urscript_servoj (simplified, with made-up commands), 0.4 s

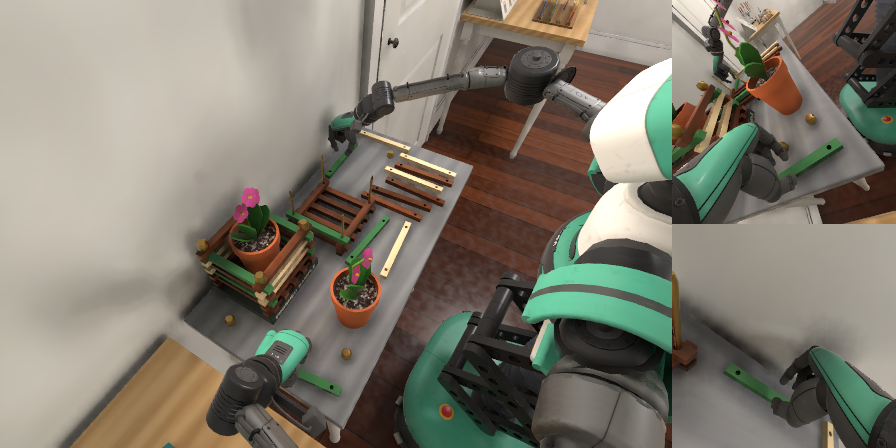R joints 105 28 -108 67 74 -47 43, 712 -133 843, 0 0 -100, 99 12 0, 10, tips 15 29 124, 15 65 126, 6 43 74, -10 40 66, -22 39 59. L joints 70 94 -71 98 128 -69 -82, 410 414 841, -1 0 -100, -25 97 1, 11, tips 15 -29 124, 15 -65 125, 6 -43 74, -10 -40 66, -21 -39 60. Torso joints 188. Base. Camera 242 513 1514, 37 -49 -79, -80 -60 0
right: servoj([1.8338, 0.4820, -1.8830, 1.1652, 1.2979, -0.8124, 0.7575])
right: rq_move(227)
right: set_thumb([0.015, 0.029, 0.124])
right: set_index([0.015, 0.065, 0.126])
right: set_middle([0.006, 0.043, 0.074])
right: set_ring([-0.010, 0.040, 0.066])
right: set_little([-0.022, 0.039, 0.059])
left: servoj([1.2304, 1.6415, -1.2410, 1.7163, 2.2271, -1.2102, -1.4277])
left: rq_move(227)
left: set_thumb([0.015, -0.029, 0.124])
left: set_index([0.015, -0.065, 0.125])
left: set_middle([0.006, -0.043, 0.074])
left: set_ring([-0.010, -0.040, 0.066])
left: set_little([-0.021, -0.039, 0.060])
set_torso([0.188])
set_base([0.000, 0.000, 0.0000])

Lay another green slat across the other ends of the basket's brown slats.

right: servoj([1.7855, 0.4721, -1.8888, 1.1466, 1.2603, -0.7752, 0.7780])
right: rq_move(226)
right: set_index([0.015, 0.064, 0.125])
right: set_little([-0.021, 0.039, 0.059])
left: rq_move(226)
left: set_thumb([0.015, -0.028, 0.125])
left: set_middle([0.006, -0.044, 0.074])
left: set_little([-0.021, -0.039, 0.059])
set_base([0.000, 0.000, -0.0002])
